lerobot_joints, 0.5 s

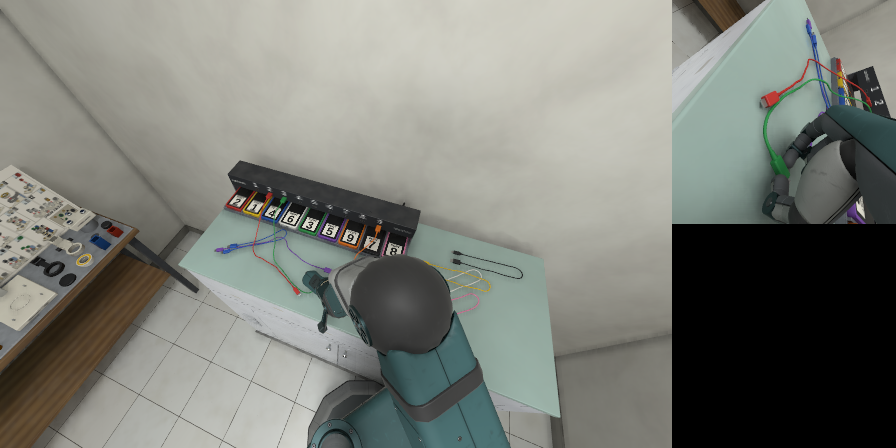R joints -88 47 119 -28 -32, 87 526 -2, 33 14 -93, -39 92 1, 3, tips 18 34 106, 19 60 107, 7 45 62. Torso joints 863. Base. Head 60 55. Camera -24 235 784, 29 50 -82, 87 -50 0
{"j1.pos": -87.7, "j2.pos": 46.9, "j3.pos": 118.7, "j4.pos": -27.7, "j5.pos": -32.0, "grip.pos": 4, "thumb_x.pos": 17.6, "thumb_y.pos": 34.2, "thumb_z.pos": 106.0, "index_x.pos": 18.6, "index_y.pos": 60.0, "index_z.pos": 106.9, "middle_x.pos": 6.6, "middle_y.pos": 45.2, "middle_z.pos": 62.0, "t1.pos": 863.1, "forward.pos": 0.0, "left.pos": 0.0, "turn_left.pos": 0.0, "pan.pos": 60.1, "tilt.pos": 55.0}

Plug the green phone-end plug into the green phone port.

{"j1.pos": -89.2, "j2.pos": 51.4, "j3.pos": 123.8, "j4.pos": -50.7, "j5.pos": -58.4, "grip.pos": 3, "thumb_x.pos": 17.4, "thumb_y.pos": 34.1, "thumb_z.pos": 105.6, "index_x.pos": 18.8, "index_y.pos": 59.8, "index_z.pos": 106.5, "middle_x.pos": 6.6, "middle_y.pos": 45.1, "middle_z.pos": 61.5, "t1.pos": 862.9, "forward.pos": 0.0, "left.pos": 0.0, "turn_left.pos": 0.0, "pan.pos": 60.1, "tilt.pos": 55.0}
